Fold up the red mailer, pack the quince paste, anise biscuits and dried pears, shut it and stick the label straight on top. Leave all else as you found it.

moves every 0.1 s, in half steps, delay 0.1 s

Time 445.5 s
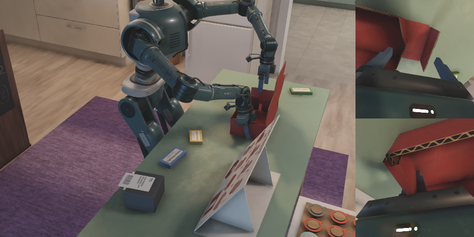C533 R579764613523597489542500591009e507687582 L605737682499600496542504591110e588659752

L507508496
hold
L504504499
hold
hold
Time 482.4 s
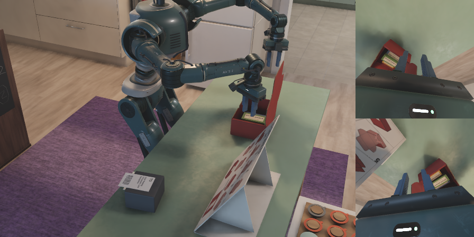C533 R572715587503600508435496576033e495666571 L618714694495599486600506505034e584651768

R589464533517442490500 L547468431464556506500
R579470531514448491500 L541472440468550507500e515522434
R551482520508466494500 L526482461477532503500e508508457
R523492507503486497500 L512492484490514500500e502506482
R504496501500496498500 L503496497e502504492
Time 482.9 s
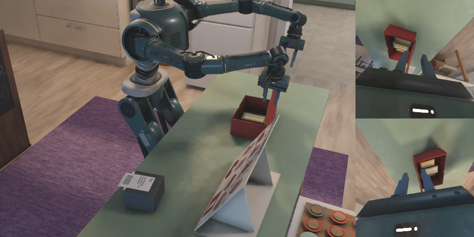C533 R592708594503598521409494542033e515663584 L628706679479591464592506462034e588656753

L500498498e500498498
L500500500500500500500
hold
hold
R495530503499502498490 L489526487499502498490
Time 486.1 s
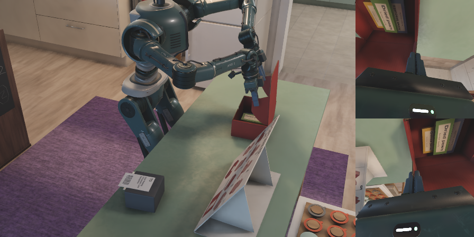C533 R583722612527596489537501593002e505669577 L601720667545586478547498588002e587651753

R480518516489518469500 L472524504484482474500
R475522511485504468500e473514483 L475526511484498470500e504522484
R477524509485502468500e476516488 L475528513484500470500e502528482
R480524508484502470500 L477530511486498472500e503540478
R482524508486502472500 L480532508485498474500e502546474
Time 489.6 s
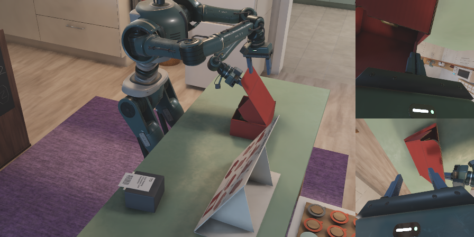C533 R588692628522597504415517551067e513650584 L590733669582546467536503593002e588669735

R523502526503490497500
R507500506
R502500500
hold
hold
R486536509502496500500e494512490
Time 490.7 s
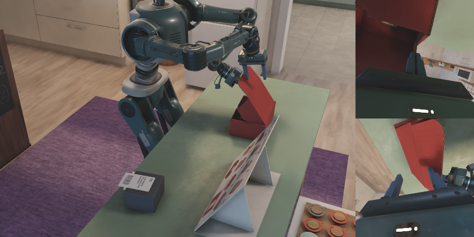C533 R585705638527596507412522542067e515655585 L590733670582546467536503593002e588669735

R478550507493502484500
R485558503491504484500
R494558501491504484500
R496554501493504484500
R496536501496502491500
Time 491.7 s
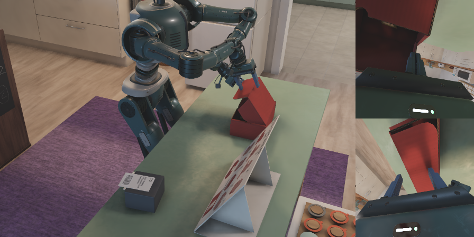C533 R580715640542591500417538542068e511661581 L591733670582548467535503593002e588669736

R502496499
hold
hold
hold
L498500500498502500522
hold
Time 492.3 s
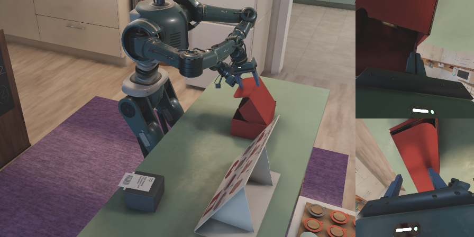C533 R580714639541591500417537542068e512660581 L591733670582548468535503594002e588669736

hold
hold
hold
hold
L491494514501500502500
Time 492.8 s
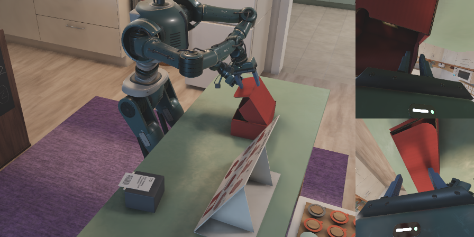C533 R580714639541591500417537542068e512660581 L590733670581547466536504593024e588669736

L473482539506500510500
L484482560516504518540
L521496569527512527540
L552508557533524526540e487460635
Re500492500 L567510530537542519540e478476620
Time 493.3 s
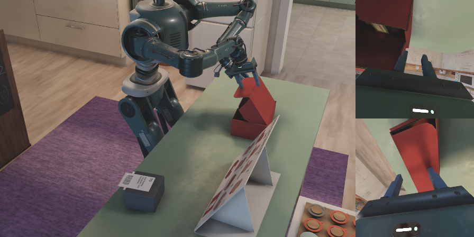C533 R580714639541591500417537542067e512661581 L592731684568567470545494589045e587660758

L574510509536552512540e479480583
L578508500535556510540e484476552
L580510492533558508540e492478517
L585510481528562504538
L584508466520560501500e508478465
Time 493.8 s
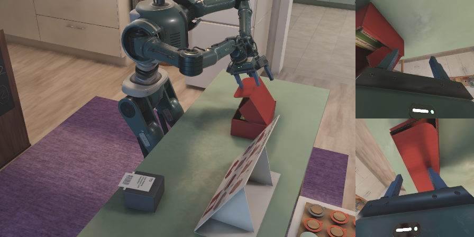C533 R580714639541591500417537542067e512659581 L611734684545582465581479555086e584655770

L583506451511554496500e513498454
L576508446506550493500e514512450
L570506446504546493500e513530452
L564506447501544494500e512552456
Re500500500 L561512440501544494500e511572443
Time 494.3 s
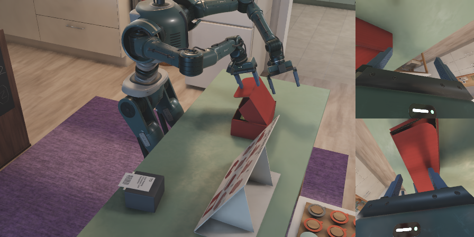C533 R580714639541591500417537542067e512659581 L633735670529584454596472509110e587656758

L556518429503542495500
L522522415503532497500
L483526406500518498500
L462526405500508498500
L454524407e487512421
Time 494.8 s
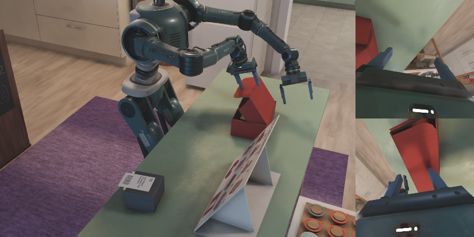C533 R580714639541591500417537542067e512659581 L639739648517584448593469481110e588672737

L451522411e482504428
L451520421500500500500e480506436
L457514455
L465506490
L478502507
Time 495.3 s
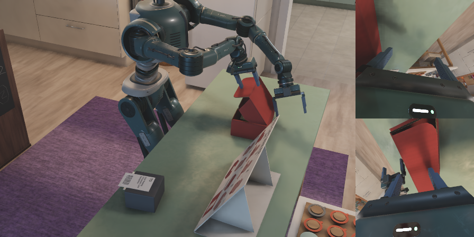C533 R580714639541591501417537542067e512659581 L627744630517584448593469481110e584674720

hold
L496502501
L496502501
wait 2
R498520500
R496540499500498500500
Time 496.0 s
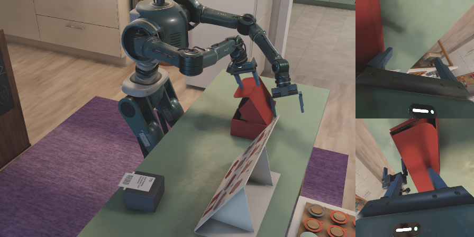C533 R580714639541591500417537542068e512659581 L625744631517584448593469481109e585672722

R495550497
R499548496501498504500
R508542494505498513500
R516536491507496522500
R519532490510494527500
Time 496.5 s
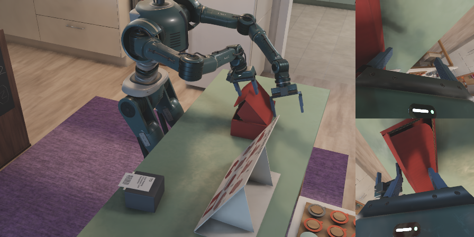C533 R580725639536593503415531542068e512665581 L625744631517584448593469481109e585672722

R518528492512494529500
R516528493510494527500
R513528495508496520500
R505530497500500500500
R494532501492504482500
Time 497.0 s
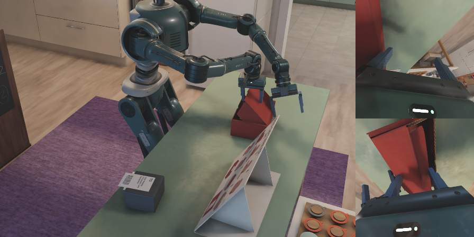C533 R584732638512598514408505539068e518669587 L625744631517584448593469481109e585672722

R489532502489504475500
R489532502489504475500
R491530502489506475500e488504489
R492526500492506480500e493504494
R494518501496504489500e495510497
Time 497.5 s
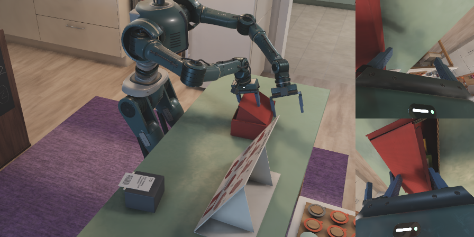C533 R582739638534594504414530541069e514671583 L625744631517584448593469481109e585672722

R496512501499502496500
hold
hold
hold
R493502503501500513510
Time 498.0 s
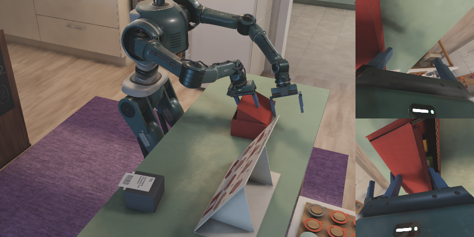C533 R582741638540591501416536541069e513672583 L625744631517584448593470481109e585672722

R486500507503498521522
R488498507504498526500
R490496508504498526517
R490496508505498524500
R488498507503498521500
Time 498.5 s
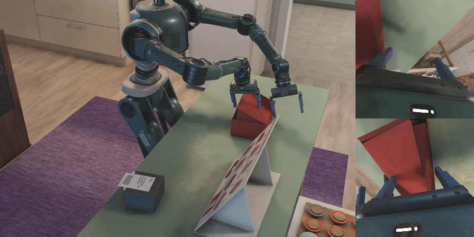C533 R579740640522598504410518540100e516671585 L625744631517584448593470481109e585672722

R488514506501498513500
R490534506
R493544504
R495542503
R498528501
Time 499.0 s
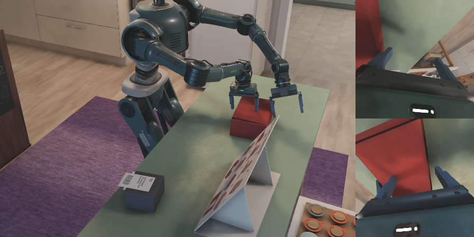C533 R577746641515599505409511539100e517673587 L625744631517584448593469481110e585672722

R498516501
R498516501
hold
hold
R496468499e497476493
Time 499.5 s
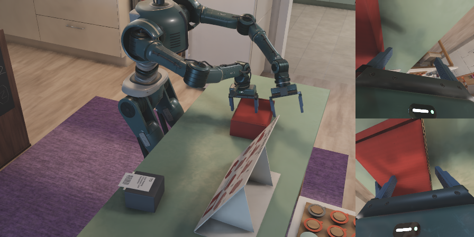C533 R577747641516599504409513540100e517674587 L625744631517584448593469481110e585672722

R490426489500502502460
R475426457485510484460
R454458426472516469460 L503494503
R445484407466520459460 L525478514500496500500
R443496403465522457460 L547458529500494500500
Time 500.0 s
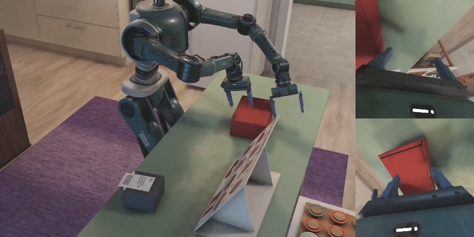C533 R568734626535593485419538544072e506665577 L627742632517584449593469482110e585672723

R441498402465522457462 L543438545500494500500
R438498404464522459500e432518466 L525428553500492502460e516446555
R433498407466522459500e431520472 L494438546504476509460e507432543
R431498410470518462500e426524475 L466456531509460516460e502430519
R428500413473516465500 L449474515510450521460e492432498
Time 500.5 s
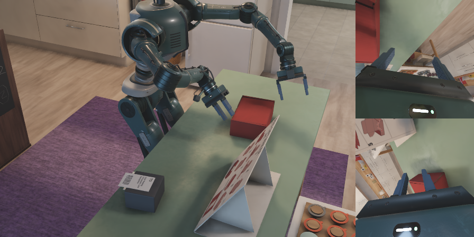C533 R550733600559563450450577539034e485669567 L630726644521587455597476499091e587657733

R425500417474514469500e395540482 L443486507510446521460
R420500422478510472500e371538489 L440490503510446521500
R416500427481506477500e365518498 L439490504510448521500
R413502433484504482500e362502509 L439490504510448521500
R413504435487502485500e368484519 L439492504510446521500
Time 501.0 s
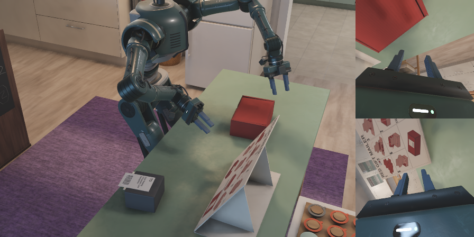C533 R530733581566539435472592527034e459675564 L615723646523593472590490542051e585646729

R410506438489500487500e377466527 L437490504510446521500
R406508443492496490500 L437490504510446521500
R406508443493494494500 L439490504510446521500
R408506446495494495500 L437490504510448521500
R406506445497494497500 L437488504510448521500
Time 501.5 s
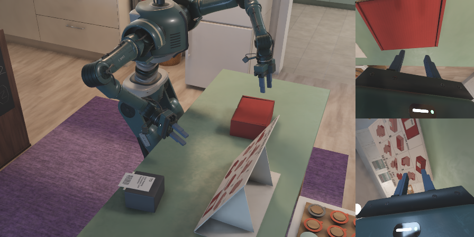C533 R504735565571527434481596518034e427666572 L598721647514599491559499581051e580639721

R406506445498492500500e445448541 L442488503508450518500e487484478
R403506447500490502500e454454541 L463494502506470512500
R405502447500490502500 L488500499503490505500
R406500445501488504500 L500500500
R408498446503488507500
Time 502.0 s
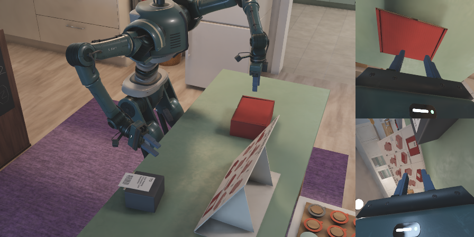C533 R478736550576526440479597515034e413652582 L588719647505600499533499594051e578636717

R405498447504486511500
R405496447505484513500
R405494447507484514500
R407494448507484514500
R411496451507484514500
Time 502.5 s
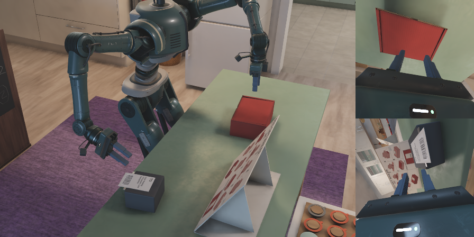C533 R451734535580538454465592515034e413643585 L588719647505600499533499594051e578636717

R420496455507484514500
R448496469504490509500
R478498487
R495500497
Re495498505
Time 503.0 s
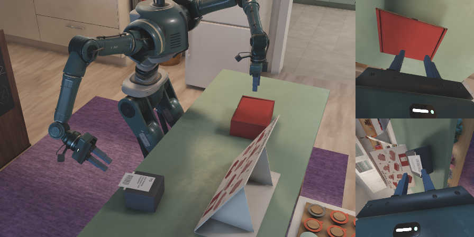C533 R437733527581546463456589515034e417646581 L588719647505600499533499594051e578636717

R500500500500500500500
R500500500
hold
R502504500499500498496
R508524502496498483500
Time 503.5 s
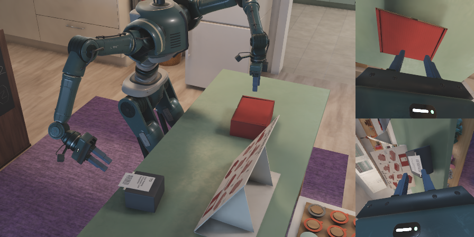C533 R437734527581546463457589515032e416646581 L588719647505600499533499594051e578636717

R518544500492498465500e544602451
R528550496489496460500
R532544495488496464500
R536528494489498475500e551590483
R533518491493502486500e517544498 L500500500
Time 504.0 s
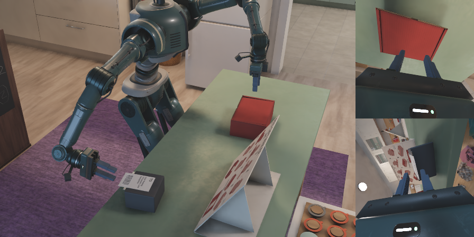C533 R443744527592518464483598507030e430672571 L588719647505600499533499594051e578636717

R534510485496502491500e506522499
R534510487500500492470e504516501
R520506492499500496500
hold
R500500500
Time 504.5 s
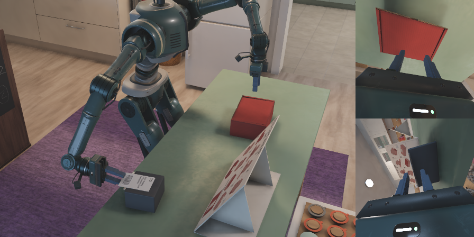C533 R451746524592510463490599504030e432679571 L588719647505600499533499594051e578636717

hold
hold
hold
hold
hold
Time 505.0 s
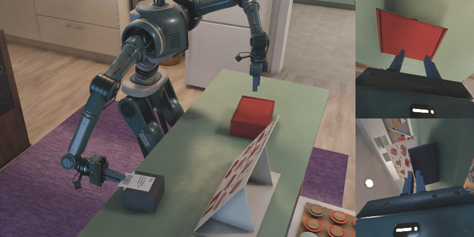C533 R450746524592510463490599504003e432679571 L588719647505600499533499594051e578636717

hold
hold
hold
R500480500
R500454500
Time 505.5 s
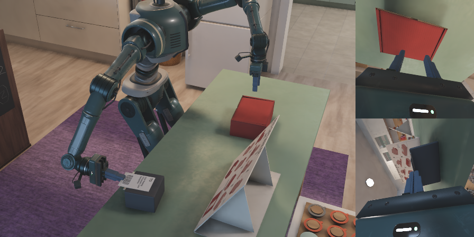C533 R451745524593510463491600503000e432679571 L588719647505600499533499594051e578636717

R501438502
R507440512e469422511 Le500500500
R536456533
R563474558500500500500
R578486571500502498500
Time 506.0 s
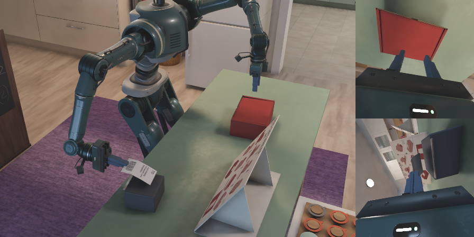C533 R456732529592511463490599504000e425660573 L588719647505600499533499594051e578636717

R579494576
R579498576500500500500
R579500574
R579500574500500500500
R579500576500502500500
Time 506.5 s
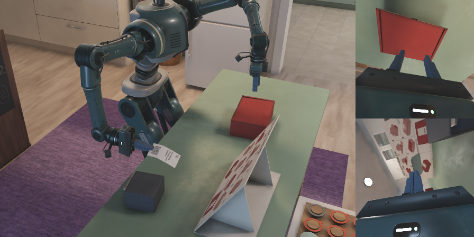C533 R478731550592510461491599504000e422651576 L588719647505600499533499594051e578636717

R579500576
R579500576
R579498574500500500500
R579500576
R579500576
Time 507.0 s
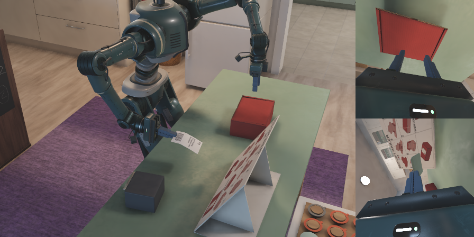C533 R500730570591510460491599504000e424656574 L588719647505600499533499594051e578636717

R577498575500502500500
R577498573
R579498574
R579498576500500500500e564586490
R579500576
